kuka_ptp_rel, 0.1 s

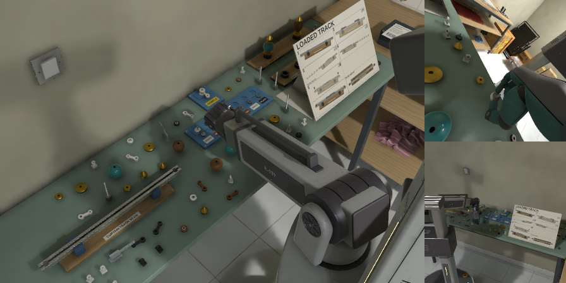R joints 36 71 51 -26 -98 137, 344 -329 39, -1 0 -100, -99 -17 1, 3, tips 17 31 104, 18 64 105, 7 34 80, -9 30 72, -18 31 65. Torso joints 693. Base. Camera 94 598 1203, 26 -62 -74, -92 -39 0

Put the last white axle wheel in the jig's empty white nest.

PTP_REL {A1 0.49, A2 0.89, A3 5.2, A4 -1.46, A5 0.94, A6 -3.57}
GRIP(1.8)
